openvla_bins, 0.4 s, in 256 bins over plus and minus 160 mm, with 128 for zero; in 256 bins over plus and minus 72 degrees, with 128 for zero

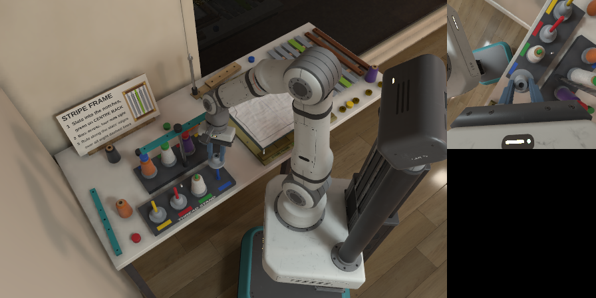R -24 22 1248, -3 73 68, -95 -22 20, 30. Base. Camera 1998, -4 -57 -82

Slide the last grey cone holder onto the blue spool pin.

128 132 134 128 128 128 0 128 128 128
